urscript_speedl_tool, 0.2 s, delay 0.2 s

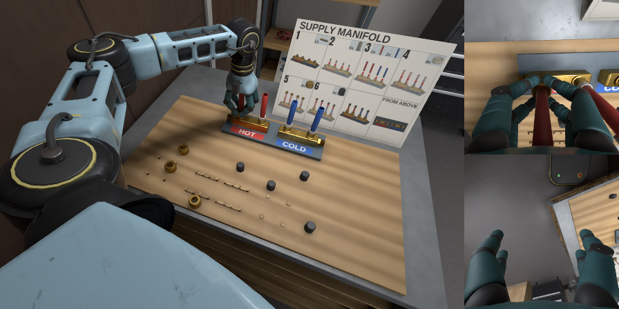R 504 200 -11, 0 100 0, -72 0 69, 112, tips 19 -66 131, 19 66 131, -19 66 131, -19 -66 131. L 27 472 532, 1 100 -1, 91 -1 -41, 3, tips 19 9 130, 19 -11 130, -19 -9 130, -19 10 130. Base. Head 44 53. Camera 561, 0 80 60, 100 0 0

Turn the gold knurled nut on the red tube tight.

speedl(in_tool([0.000, 0.000, 0.000, 0.00, 0.00, 0.00]), a=5) # right
rq_move(0) # right
set_thumb([0.000, 0.000, 0.000]) # right
set_index([0.000, 0.000, 0.000]) # right
set_middle([0.000, 0.000, 0.000]) # right
set_ring([0.000, 0.000, 0.000]) # right
speedl(in_tool([0.000, -0.001, 0.001, 0.01, -0.01, 2.07]), a=5) # left
rq_move(255) # left
set_thumb([0.000, 0.000, 0.000]) # left
set_index([0.000, 0.000, 0.000]) # left
set_middle([0.000, 0.000, 0.000]) # left
set_ring([0.000, 0.000, 0.000]) # left
set_base([0.000, 0.000, 0.00])
set_head([0.00, 0.00])
